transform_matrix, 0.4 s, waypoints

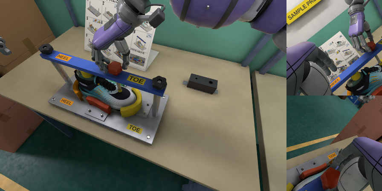R 458 86 225, 1 0 -100, -13 99 0, 40, tips 14 18 125, 22 73 127, 4 72 127, -13 67 122. L 370 311 317, 28 -19 -94, -77 54 -34, 55, tips 15 -12 125, 21 -82 126, 4 -82 125, -13 -82 122. Base. Head 0 54. Camera 162 1 492, 58 0 -81, 0 -100 0
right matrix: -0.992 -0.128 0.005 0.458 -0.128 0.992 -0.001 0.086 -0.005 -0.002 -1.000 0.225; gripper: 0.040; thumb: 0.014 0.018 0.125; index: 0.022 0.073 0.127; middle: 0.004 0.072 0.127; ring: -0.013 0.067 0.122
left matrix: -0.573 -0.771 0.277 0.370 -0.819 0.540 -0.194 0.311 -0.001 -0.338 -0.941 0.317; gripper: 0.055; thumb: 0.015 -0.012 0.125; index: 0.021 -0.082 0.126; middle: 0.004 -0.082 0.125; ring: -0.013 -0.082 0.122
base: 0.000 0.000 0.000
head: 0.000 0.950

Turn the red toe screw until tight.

right matrix: -0.844 0.537 0.008 0.459 0.537 0.844 -0.009 0.085 -0.012 -0.003 -1.000 0.224; gripper: 0.022; thumb: 0.020 0.061 0.107; index: 0.020 0.046 0.117; middle: 0.005 0.057 0.121
left matrix: -0.573 -0.771 0.277 0.370 -0.819 0.540 -0.193 0.310 -0.001 -0.337 -0.941 0.317; index: 0.020 -0.083 0.126; ring: -0.013 -0.083 0.122
